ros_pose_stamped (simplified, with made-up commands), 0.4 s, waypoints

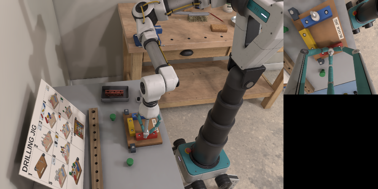R 434 52 59, 0 0 -100, -55 83 0, 17, tips 0 -15 199, 14 8 199, -12 7 199. Camera 660 639 944, -21 -67 -72, -97 25 5
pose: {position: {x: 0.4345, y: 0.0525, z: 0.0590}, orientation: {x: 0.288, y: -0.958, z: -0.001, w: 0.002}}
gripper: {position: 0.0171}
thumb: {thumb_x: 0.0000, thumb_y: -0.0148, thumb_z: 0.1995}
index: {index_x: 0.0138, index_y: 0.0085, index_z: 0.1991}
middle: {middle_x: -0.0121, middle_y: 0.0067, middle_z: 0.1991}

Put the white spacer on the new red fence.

pose: {position: {x: 0.4351, y: 0.0529, z: 0.0539}, orientation: {x: 0.288, y: -0.958, z: -0.001, w: 0.001}}
gripper: {position: 0.0022}
thumb: {thumb_x: 0.0000, thumb_y: -0.0086, thumb_z: 0.1978}
index: {index_x: 0.0058, index_y: 0.0034, index_z: 0.1966}
middle: {middle_x: -0.0029, middle_y: 0.0021, middle_z: 0.1957}
